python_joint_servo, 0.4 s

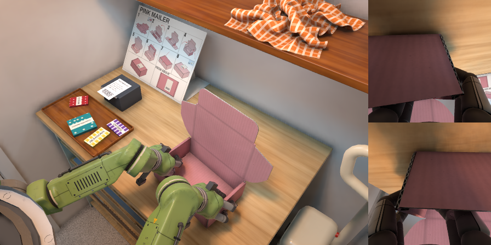R joints -19 -20 24 101 139 84 88, 515 -121 838, 61 -7 -79, 7 100 -4, 22, tips 18 -28 145, 18 10 148, -18 1 145, -18 -29 146. L joints -26 -13 20 97 132 86 87, 527 79 834, 62 10 -78, 4 99 16, 3, tips 18 20 144, 18 1 146, -18 3 143, -18 22 145. Torso joints 729. Base. Camera 146 -325 1580, 51 48 -71, 68 -73 0
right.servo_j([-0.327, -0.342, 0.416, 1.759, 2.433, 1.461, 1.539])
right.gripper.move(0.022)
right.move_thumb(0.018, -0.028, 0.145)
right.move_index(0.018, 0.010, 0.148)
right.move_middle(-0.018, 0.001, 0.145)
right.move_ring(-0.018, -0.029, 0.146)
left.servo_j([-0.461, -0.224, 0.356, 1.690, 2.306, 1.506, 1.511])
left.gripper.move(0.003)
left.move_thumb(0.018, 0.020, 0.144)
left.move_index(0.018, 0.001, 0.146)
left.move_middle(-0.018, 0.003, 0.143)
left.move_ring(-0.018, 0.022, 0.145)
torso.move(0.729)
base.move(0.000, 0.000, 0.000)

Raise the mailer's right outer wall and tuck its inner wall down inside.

right.servo_j([-0.399, -0.317, 0.420, 1.709, 2.265, 1.524, 1.542])
right.gripper.move(0.000)
right.move_thumb(0.018, -0.002, 0.135)
right.move_index(0.018, -0.031, 0.122)
right.move_middle(-0.018, -0.033, 0.121)
right.move_ring(-0.018, 0.013, 0.126)
left.servo_j([-0.464, -0.226, 0.356, 1.689, 2.294, 1.504, 1.511])
left.gripper.move(0.000)
left.move_thumb(0.018, -0.002, 0.132)
left.move_index(0.019, 0.027, 0.130)
left.move_middle(-0.017, 0.025, 0.129)
left.move_ring(-0.017, -0.016, 0.121)
